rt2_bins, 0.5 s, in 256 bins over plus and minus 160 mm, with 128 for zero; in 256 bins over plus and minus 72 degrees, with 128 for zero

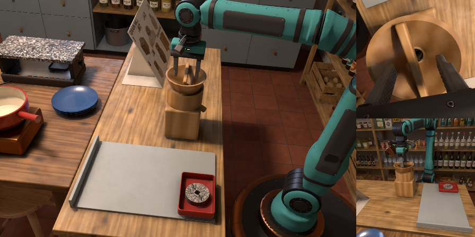R 569 -23 256, 0 0 -100, 98 20 0, 62. Camera 289 908 860, 23 -73 -64, -94 -35 5

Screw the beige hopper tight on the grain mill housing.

0 122 128 172 127 115 128 111
